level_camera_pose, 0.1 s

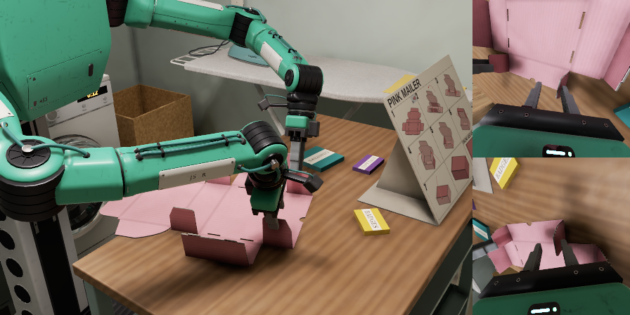R 56 555 861, 14 91 39, -29 42 -86, 40. L 118 551 1053, -12 91 -39, 29 41 87, 40. Base. Camera 633, -2 44 90, 100 5 0
R514639465514591539471542414040 L529638513488591461529541587040 B500500500

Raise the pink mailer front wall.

R514641460505595531469531410040 L527638516491596474531528591040
